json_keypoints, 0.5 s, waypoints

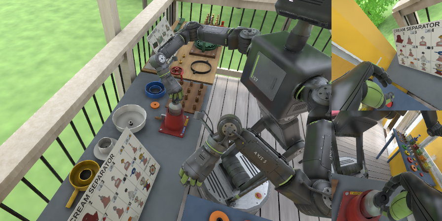R 400 -237 216, -2 1 -100, -43 90 2, 26, tips 15 27 124, 23 70 125, 6 67 125, -10 40 63, -20 39 57. L 526 247 324, 5 2 -100, -94 -33 -5, 17, tips 15 -31 124, 24 -63 125, 6 -63 125, -10 -40 66, -21 -39 60. Base. Camera 697 518 964, -21 -66 -72, -95 31 -1
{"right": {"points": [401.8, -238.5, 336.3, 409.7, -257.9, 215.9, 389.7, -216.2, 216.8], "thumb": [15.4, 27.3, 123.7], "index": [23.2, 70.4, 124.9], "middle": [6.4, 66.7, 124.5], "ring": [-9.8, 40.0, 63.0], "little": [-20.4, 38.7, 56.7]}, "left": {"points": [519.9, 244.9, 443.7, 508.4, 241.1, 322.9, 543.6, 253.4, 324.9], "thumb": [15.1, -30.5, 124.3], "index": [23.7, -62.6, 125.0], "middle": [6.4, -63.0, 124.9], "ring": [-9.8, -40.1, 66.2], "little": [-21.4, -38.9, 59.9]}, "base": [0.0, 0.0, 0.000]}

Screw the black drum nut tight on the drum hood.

{"right": {"points": [400.9, -237.3, 335.8, 399.3, -251.2, 215.8, 400.0, -222.0, 215.9], "thumb": [16.3, 39.5, 120.7], "index": [22.8, 64.2, 123.9], "middle": [6.4, 60.7, 122.5], "ring": [-9.7, 40.4, 57.7], "little": [-20.5, 39.5, 53.0]}, "left": {"points": [520.7, 245.3, 443.3, 509.1, 241.4, 322.4, 544.2, 253.7, 324.4], "thumb": [15.2, -30.8, 125.0], "index": [23.5, -62.0, 124.9], "middle": [6.5, -63.1, 124.9], "ring": [-9.7, -40.3, 65.9], "little": [-21.2, -38.9, 60.0]}, "base": [-0.1, -0.1, 0.000]}
